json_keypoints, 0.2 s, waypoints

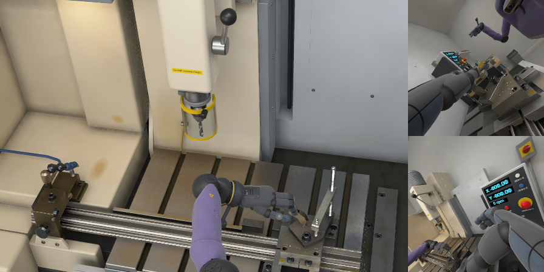R 421 -117 1313, -6 94 -33, 99 11 13, 83, tips 17 -11 104, 26 92 107, 7 92 107. L 545 417 1074, 20 -45 -87, -16 86 -48, 0, tips 59 -81 68, 26 -89 101, 7 -89 101. Camera -550 226 2406, 69 23 -68, 25 -97 -7
{"right": {"points": [427.5, -230.3, 1352.9, 370.1, -122.7, 1306.4, 471.2, -111.8, 1320.0], "thumb": [16.7, -10.8, 104.2], "index": [26.3, 91.7, 106.6], "middle": [7.2, 91.7, 106.6]}, "left": {"points": [520.3, 471.0, 1178.3, 542.9, 426.0, 1068.9, 546.2, 408.7, 1078.5], "thumb": [59.2, -80.7, 67.8], "index": [26.3, -89.0, 100.9], "middle": [7.2, -89.0, 100.9]}}

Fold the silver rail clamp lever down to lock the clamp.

{"right": {"points": [428.7, -228.3, 1353.4, 371.3, -120.8, 1306.7, 472.4, -109.9, 1320.3]}, "left": {"points": [522.0, 472.7, 1161.3, 541.3, 433.3, 1049.2, 545.2, 415.7, 1057.8], "index": [26.3, -62.8, 100.0], "middle": [7.2, -61.8, 100.0]}}
